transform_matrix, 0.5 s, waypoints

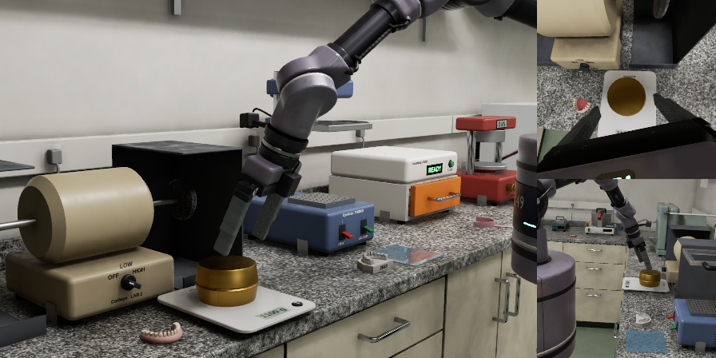R 685 147 123, 36 -19 -91, -49 -87 -1, 110. Camera 674 1164 365, -3 -99 -14, -100 3 1
matrix: 0.796 -0.485 0.362 0.685 -0.444 -0.874 -0.195 0.147 0.411 -0.006 -0.912 0.123; gripper: 0.110

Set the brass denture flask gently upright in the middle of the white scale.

matrix: 0.798 -0.489 0.353 0.674 -0.447 -0.873 -0.198 0.152 0.405 0.000 -0.914 0.156
